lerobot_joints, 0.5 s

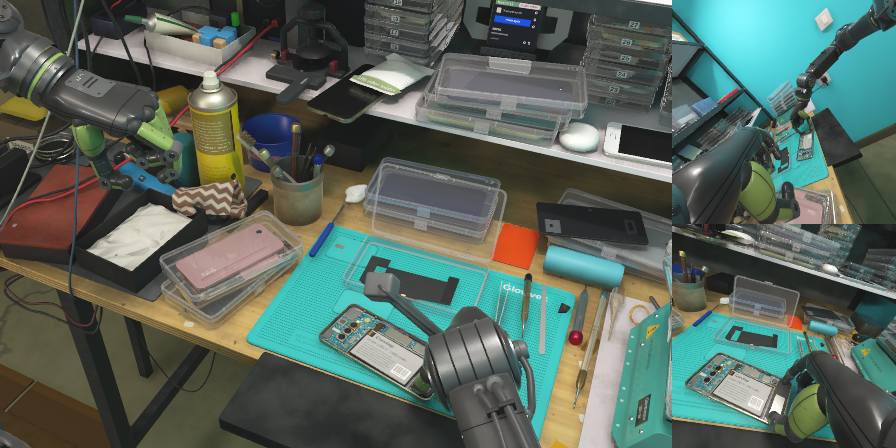R joints 6 81 -13 120 60 -48 60, 453 -341 24, 12 35 -93, 97 -24 4, 26, tips 15 19 124, 16 75 125, 7 45 65, -10 41 58, -22 41 52. L joints 143 25 -142 110 -152 -25 -91, 420 -17 197, 5 -33 -94, -17 93 -33, 20, tips 17 -23 106, 17 -71 108, 6 -44 74, -10 -40 66, -21 -39 60. Torso joints 262. Camera -55 -448 642, 71 32 -63, 41 -91 0
{"right_j1.pos": 6.3, "right_j2.pos": 81.5, "right_j3.pos": -13.5, "right_j4.pos": 119.9, "right_j5.pos": 60.1, "right_j6.pos": -47.8, "right_j7.pos": 60.0, "right_grip.pos": 27, "right_thumb_x.pos": 15.4, "right_thumb_y.pos": 19.1, "right_thumb_z.pos": 124.0, "right_index_x.pos": 15.5, "right_index_y.pos": 75.5, "right_index_z.pos": 124.9, "right_middle_x.pos": 6.5, "right_middle_y.pos": 44.6, "right_middle_z.pos": 64.5, "right_ring_x.pos": -9.8, "right_ring_y.pos": 41.3, "right_ring_z.pos": 57.7, "right_little_x.pos": -21.8, "right_little_y.pos": 41.1, "right_little_z.pos": 51.8, "left_j1.pos": 142.5, "left_j2.pos": 24.6, "left_j3.pos": -142.0, "left_j4.pos": 110.0, "left_j5.pos": -152.3, "left_j6.pos": -25.0, "left_j7.pos": -90.6, "left_grip.pos": 21, "left_thumb_x.pos": 16.7, "left_thumb_y.pos": -22.7, "left_thumb_z.pos": 106.4, "left_index_x.pos": 16.8, "left_index_y.pos": -71.1, "left_index_z.pos": 108.0, "left_middle_x.pos": 6.4, "left_middle_y.pos": -43.6, "left_middle_z.pos": 74.4, "left_ring_x.pos": -10.0, "left_ring_y.pos": -40.3, "left_ring_z.pos": 65.7, "left_little_x.pos": -21.4, "left_little_y.pos": -39.0, "left_little_z.pos": 59.6, "t1.pos": 261.8}

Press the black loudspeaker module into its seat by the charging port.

{"right_j1.pos": 6.3, "right_j2.pos": 80.2, "right_j3.pos": -14.2, "right_j4.pos": 119.6, "right_j5.pos": 58.7, "right_j6.pos": -47.8, "right_j7.pos": 59.9, "right_grip.pos": 11, "right_thumb_x.pos": 15.3, "right_thumb_y.pos": 22.9, "right_thumb_z.pos": 123.5, "right_index_x.pos": 15.3, "right_index_y.pos": 70.7, "right_index_z.pos": 124.5, "right_middle_x.pos": 6.6, "right_middle_y.pos": 44.7, "right_middle_z.pos": 64.5, "right_ring_x.pos": -9.9, "right_ring_y.pos": 40.7, "right_ring_z.pos": 58.3, "right_little_x.pos": -21.5, "right_little_y.pos": 41.1, "right_little_z.pos": 51.7, "left_j1.pos": 142.5, "left_j2.pos": 24.5, "left_j3.pos": -142.0, "left_j4.pos": 109.9, "left_j5.pos": -152.2, "left_j6.pos": -25.0, "left_j7.pos": -90.5, "left_grip.pos": 21, "left_thumb_x.pos": 16.4, "left_thumb_y.pos": -22.7, "left_thumb_z.pos": 106.5, "left_index_x.pos": 16.8, "left_index_y.pos": -71.2, "left_index_z.pos": 108.0, "left_middle_x.pos": 6.4, "left_middle_y.pos": -43.6, "left_middle_z.pos": 74.5, "left_ring_x.pos": -10.1, "left_ring_y.pos": -40.3, "left_ring_z.pos": 65.7, "left_little_x.pos": -20.7, "left_little_y.pos": -39.2, "left_little_z.pos": 59.3, "t1.pos": 261.6}
